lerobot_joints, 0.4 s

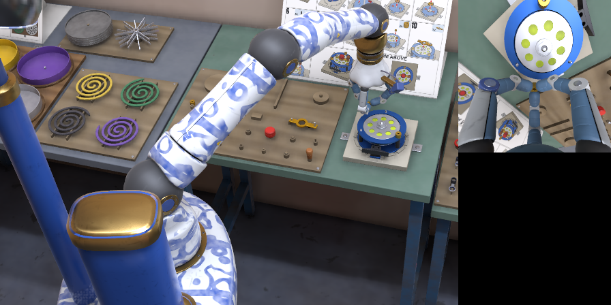R joints 53 56 14 61 -13 65 -139, 481 -435 64, 0 0 -100, -17 98 0, 8, tips 0 -12 131, 10 5 132, -11 6 132. Torso joints 512. Base. Camera -878 -301 1317, 69 11 -71, 5 -99 -10
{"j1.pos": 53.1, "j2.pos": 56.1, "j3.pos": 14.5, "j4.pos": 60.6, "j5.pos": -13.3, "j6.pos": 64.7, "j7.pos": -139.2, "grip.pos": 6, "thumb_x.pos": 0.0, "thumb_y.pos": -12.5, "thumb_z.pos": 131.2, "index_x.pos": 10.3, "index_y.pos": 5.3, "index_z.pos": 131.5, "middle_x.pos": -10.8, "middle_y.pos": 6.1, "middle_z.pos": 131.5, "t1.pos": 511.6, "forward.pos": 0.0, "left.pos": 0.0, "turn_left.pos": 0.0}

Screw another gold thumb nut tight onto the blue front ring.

{"j1.pos": 55.7, "j2.pos": 62.1, "j3.pos": 17.3, "j4.pos": 49.0, "j5.pos": -16.5, "j6.pos": 70.2, "j7.pos": -157.7, "grip.pos": 0, "thumb_x.pos": 0.0, "thumb_y.pos": -9.2, "thumb_z.pos": 129.3, "index_x.pos": 4.6, "index_y.pos": 2.9, "index_z.pos": 127.9, "middle_x.pos": -4.8, "middle_y.pos": 2.1, "middle_z.pos": 127.5, "t1.pos": 511.7, "forward.pos": 0.1, "left.pos": -0.1, "turn_left.pos": 0.0}
